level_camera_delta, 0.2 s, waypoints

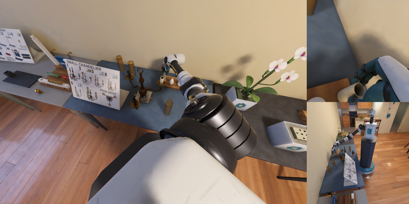R 113 653 713, 0 100 0, -49 0 87, 20, tips 15 30 125, 24 65 125, 7 64 126, -10 40 63, -21 39 57. Base. Head -44 57. Camera 1473, 1 85 53, 100 -1 0

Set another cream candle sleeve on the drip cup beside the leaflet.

R498481499500500500485t501510498i499496499m500494498r500500498l500500498 B500500500
